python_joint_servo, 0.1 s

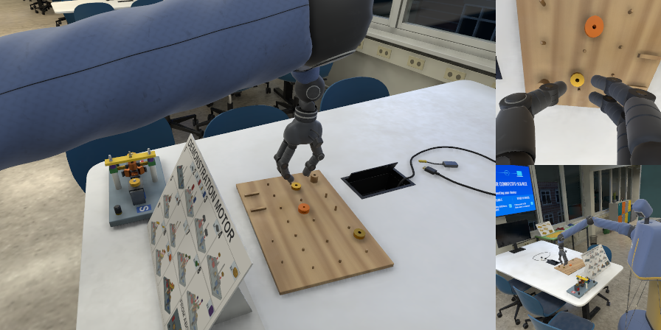R joints 106 39 -127 76 -66 20 -13, 895 -423 77, -3 3 -100, -76 65 4, 37, tips 0 -30 177, 15 29 178, -15 29 178. Torso joints 620. Base. Camera 123 -710 650, 71 43 -56, 51 -86 -1
arm.servo_j([1.848, 0.679, -2.224, 1.326, -1.158, 0.355, -0.221])
arm.gripper.move(0.037)
arm.move_thumb(0.000, -0.030, 0.177)
arm.move_index(0.015, 0.029, 0.178)
arm.move_middle(-0.015, 0.029, 0.178)
torso.move(0.620)
base.move(0.000, 0.000, 0.000)

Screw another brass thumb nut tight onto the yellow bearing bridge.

arm.servo_j([1.842, 0.677, -2.228, 1.322, -1.147, 0.345, -0.239])
arm.move_thumb(0.000, -0.031, 0.177)
